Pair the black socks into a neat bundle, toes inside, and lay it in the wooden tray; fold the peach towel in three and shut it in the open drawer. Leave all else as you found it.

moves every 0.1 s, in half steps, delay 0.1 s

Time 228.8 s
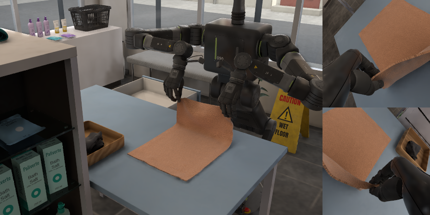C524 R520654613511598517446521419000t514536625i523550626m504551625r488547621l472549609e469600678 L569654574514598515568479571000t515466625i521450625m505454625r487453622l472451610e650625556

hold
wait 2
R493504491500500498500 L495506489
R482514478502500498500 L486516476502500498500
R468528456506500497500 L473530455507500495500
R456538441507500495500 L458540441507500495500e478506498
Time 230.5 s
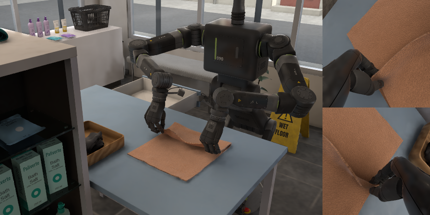C524 R502681589519594529448535422000t514536625i523550626m504551625r488547621l472549609e474613666 L552681549524594525565466568000t515466625i521450625m505454625r487453622l472451610e635633558

R500502500t501491499i498515500m501510500r500515500l500517500 Lt500506499i500485501m500482501r499481500l500479501
Rt501488500i499515499m501512500r500516500 L500498502t500508499i500483500m500486500r500485500l501486500
R498498502t500488500i499512499m500510500r501510500l501507499 L498498500t500509500i500486499m500490499
R496498498t500495500i500505499m500506500r500506500l501505499 L496498498t500504500i500493499m500495500r501496500l501498499
R489498489t500499500i500501500 L489498489i500498499
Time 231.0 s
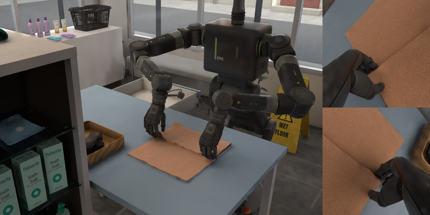C524 R501683588519594528448534422024t515527624i521566625m504565625r487566622l472566609e475614666 L551683548524594525565466568023t515473624i521434626m504435625r487434622l472432610e635634558

R482496478 L482498478r500499500
R473490471 L475492467
R467482470e508486481 L476482463498500502500
R466460480496500504500 L486458464496500504500
R468436497493500505500t500497500i500503500m500503500r500503500l500504500 L503434470493500505500t500503500i500496501m500496500r500496500l500496500
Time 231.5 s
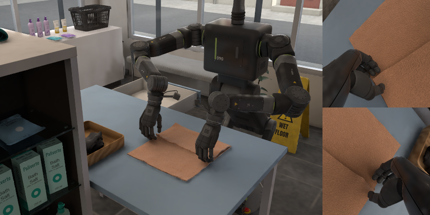C524 R496682582519594528448534422027t515526624i521568625m504568625r487568622l472570609e476613663 L546682541523594525565466568027t515474624i521433625m504432625r487432622l472430610e630632558

R480412518491500505500t500494500i500506500m500506500r500506500l500506500 L520412484493500507500t500506501i500494501m500494500r500494500l500494500
R492402535493500505500t500495500 L532404499493500507500t500505500
R508402543493500505500 L539404512493500505500
R515414544494500503500e482456540 L540414520496500504500e537464488
R514436536496500504500 L530434521498500504500
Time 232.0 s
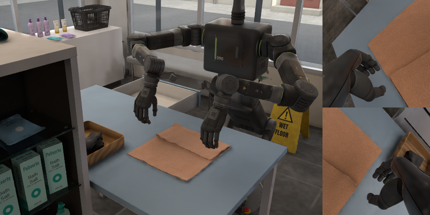C524 R491661586515596522446527420038t515521624i521573625m504573625r487574622l472575609e472604670 L551662538518596519567474569038t515479624i521427626m504427626r487426622l472425610e636625555

R509458525 L521456514498500502500
R507478513500500500500 L511478509
hold
hold
hold
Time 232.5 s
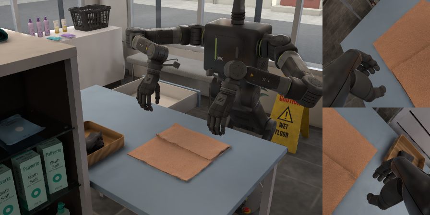C524 R494652591513597520446524419038t515521624i521573625m504574625r487574622l472575609e470598675 L556652541517597517568476570038t515479624i521427626m504427626r487426622l472425610e640621554

R495506489498500502500t500497500i500503500m500503500r500503500l500503500 L491504493498500502500t500503500i500497500m500497500r500497500l500497500
R489516473496502504500 L476516483496500504500
R479534450493502505500 L457534469493500507500
R471546431489504507500 L440546457491500509500
R466554418487504509500 L431554446489498511500
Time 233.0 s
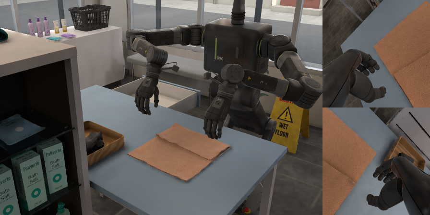C524 R491655585512598518445521419043t515518624i521576625m504576625r487577622l472578609e471601672 L551655537514598515568479570043t515482624i521424626m504424626r487424622l472422610e637622554

R465558414485504510500e528530443 L427556446489498511500
R465558412485504510500 L427558444487500513500
R465558412485504510500 L427558446487500513500
R466558418487504511500 L431558448487498513500
R470558426487504511500 L439558453489498511500
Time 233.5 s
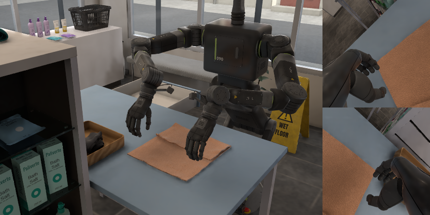C524 R482670563505600507441508420044t515518624i521576625m504576625r487577622l472578609e479609657 L533670522505600506569492572044t515482624i521424626m504424626r487423622l472422610e623629557

R476556445 L454556463491500507500e450512519
R482552464494502503500 L469552475e458508516
R488538481 L481538486e472508515
R493526491 L491524493e483508512
R496510498498500502500 L498510498498500502500
